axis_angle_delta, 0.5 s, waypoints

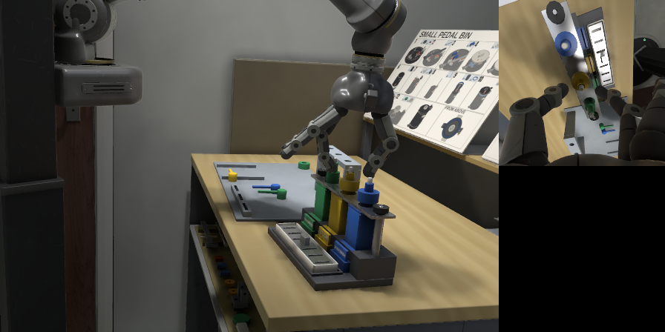R 348 -533 1006, -3 4 -100, -69 72 5, 49, tips 0 -37 176, 30 124 157, 0 35 178, -30 123 159. Base. Camera -450 -1146 1234, 64 73 -24, 76 -65 6

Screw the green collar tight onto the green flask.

position: 7.6 9.1 3.0; rotation: -0.02 -0.02 1.00 13.5; gripper: 4.9; thumb: 0.0 -0.1 0.0; index: 0.0 0.0 0.0; middle: 0.0 0.0 0.0; ring: 0.0 0.3 -0.3
base: 0.0 0.0 0.0
